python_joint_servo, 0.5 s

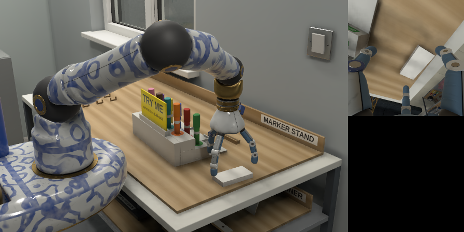R joints 72 61 73 113 113 -66 -53, 458 -148 54, 0 0 -100, -9 -100 0, 136, tips 0 -76 146, 66 38 147, -66 38 146. Torso joints 583. Base. Camera -271 -960 612, 53 77 -37, 82 -57 -2
arm.servo_j([1.258, 1.065, 1.282, 1.970, 1.964, -1.145, -0.930])
arm.gripper.move(0.136)
arm.move_thumb(0.000, -0.076, 0.146)
arm.move_index(0.066, 0.038, 0.147)
arm.move_middle(-0.066, 0.038, 0.146)
torso.move(0.583)
base.move(0.000, 0.000, 0.000)

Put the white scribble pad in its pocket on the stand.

arm.servo_j([1.247, 1.077, 1.262, 1.970, 1.949, -1.132, -0.916])
arm.gripper.move(0.124)
arm.move_thumb(0.000, -0.067, 0.146)
arm.move_index(0.059, 0.034, 0.147)
arm.move_middle(-0.058, 0.034, 0.146)
